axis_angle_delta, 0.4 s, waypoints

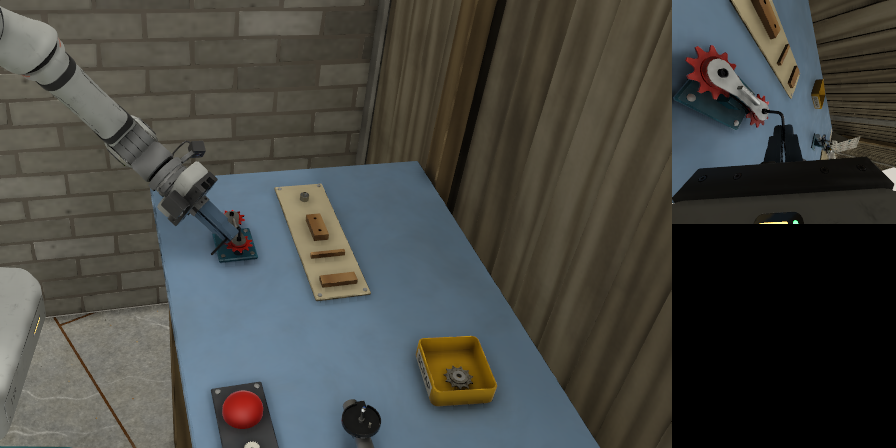R 500 153 79, 75 -43 -50, 44 -25 86, 3. Camera 529 -864 910, 12 78 -61, 99 -7 11

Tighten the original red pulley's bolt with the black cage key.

position: -0.6 0.6 -0.1; rotation: 0.00 0.00 -1.00 15.2; gripper: 0.0
